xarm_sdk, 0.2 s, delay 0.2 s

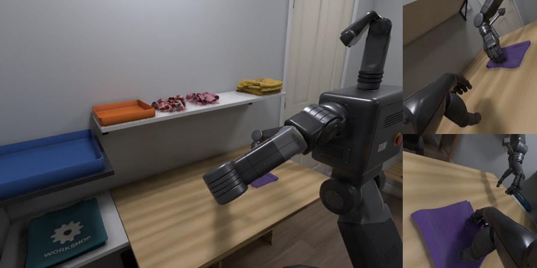R 476 6 797, 0 2 -100, -49 87 2, 75, tips 16 2 125, 21 91 126, 4 92 125, -13 89 122, -27 88 109. L 409 278 868, 28 -19 -94, -77 54 -34, 60, tips 15 -9 124, 21 -84 125, 4 -85 125, -12 -84 122, -28 -87 109. Base. Camera -360 841 1493, 81 -47 -35, -52 -85 -5
right.set_servo_cartesian([475.9, 6.3, 797.3, 178.8, 0.4, -150.7])
right.set_gripper_position(662)
right.move_thumb(16.4, 1.8, 124.8)
right.move_index(21.0, 90.8, 125.6)
right.move_middle(4.3, 92.5, 125.1)
right.move_ring(-12.8, 89.3, 121.5)
right.move_little(-26.8, 88.2, 109.4)
left.set_servo_cartesian([408.9, 278.5, 867.6, -159.8, 0.3, -125.2])
left.set_gripper_position(534)
left.move_thumb(15.2, -9.2, 124.2)
left.move_index(21.3, -84.5, 125.2)
left.move_middle(3.5, -84.5, 124.9)
left.move_ring(-12.4, -84.3, 121.9)
left.move_little(-27.8, -86.8, 109.4)
base.move(0.0, 0.0, 0.0)

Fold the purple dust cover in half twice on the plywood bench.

right.set_servo_cartesian([474.8, 5.8, 794.6, 178.6, 0.2, -150.4])
right.set_gripper_position(570)
right.move_thumb(15.6, 8.2, 125.1)
right.move_index(21.0, 87.5, 125.6)
right.move_middle(4.3, 88.2, 125.2)
right.move_ring(-12.8, 84.5, 121.5)
right.move_little(-27.4, 86.7, 108.9)
left.set_servo_cartesian([409.3, 278.4, 867.5, -159.8, 0.3, -125.2])
left.move_thumb(15.2, -9.3, 124.2)
left.move_index(21.3, -84.6, 125.2)
left.move_middle(3.6, -84.7, 124.9)
left.move_ring(-12.4, -84.5, 121.9)
left.move_little(-27.7, -86.6, 109.4)
base.move(-0.1, 0.0, 0.0)
